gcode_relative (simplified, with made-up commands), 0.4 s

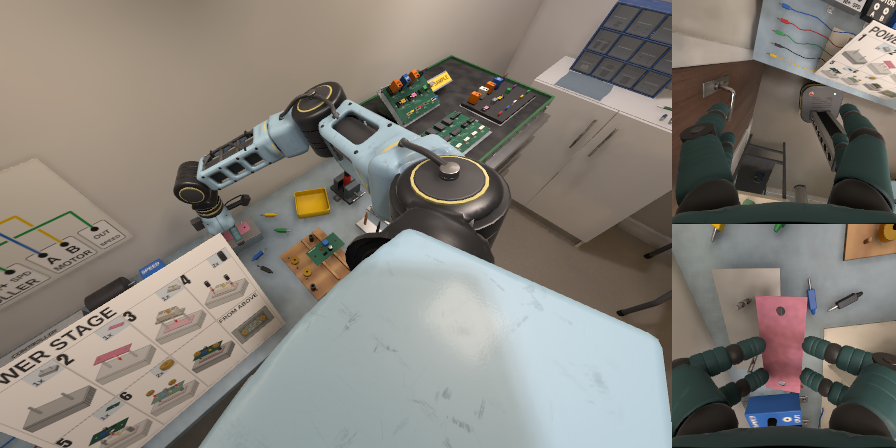R 524 -230 886, 0 0 -100, -91 41 0, 31, tips 19 -23 109, 19 23 109, -19 23 109, -19 -23 109. L 412 411 1268, 0 0 -100, 0 -100 0, 112, tips 19 66 131, 19 -66 131, -19 -66 131, -19 66 131. Base. Head -60 56. Camera 90 -61 1495, 28 -49 -83, -86 -50 0

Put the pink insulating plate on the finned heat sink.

T1 G91 G1 X27.4 Y-12.6 Z-3.0 A-3.4 B-7.7 C0.2 S15.4
